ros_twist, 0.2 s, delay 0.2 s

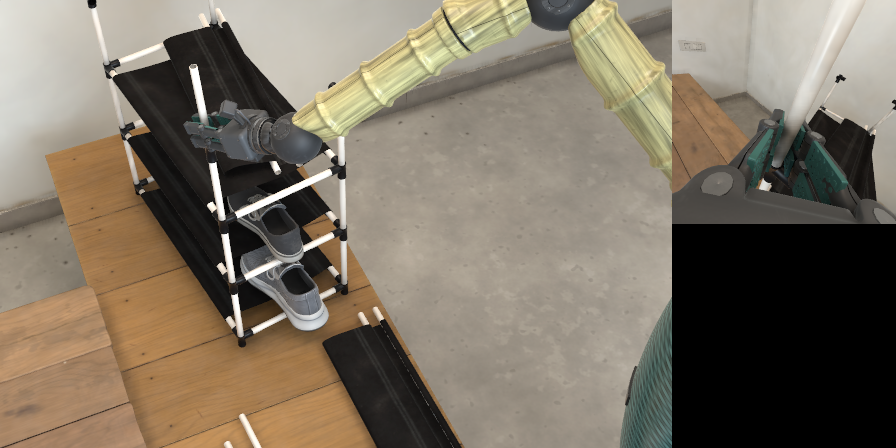R 1032 -191 662, 91 -17 -37, -18 -98 0, 12. Camera 288 923 1872, 26 -61 -75, -93 -37 -2

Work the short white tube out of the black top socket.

twist: {linear: {x: -0.001, y: -0.003, z: 0.001}, angular: {x: 0.04, y: 0.06, z: -0.03}}
gripper: {position: 0.003}
